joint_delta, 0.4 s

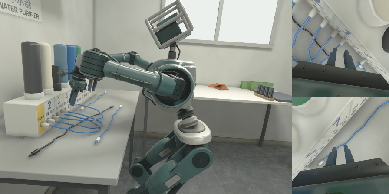R joints 112 49 -106 103 -91 85 -92, 502 -253 98, 23 -12 -97, -57 -82 -4, 23. L joints 106 23 -99 94 -91 82 -79, 513 65 95, 27 2 -96, 49 -86 12, 23. Torso joints 256. Base. Camera 164 981 363, -2 -97 -23, -100 0 7

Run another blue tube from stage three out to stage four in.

R512598482464475548549500 L504381495423507526715500 T499 B500500500
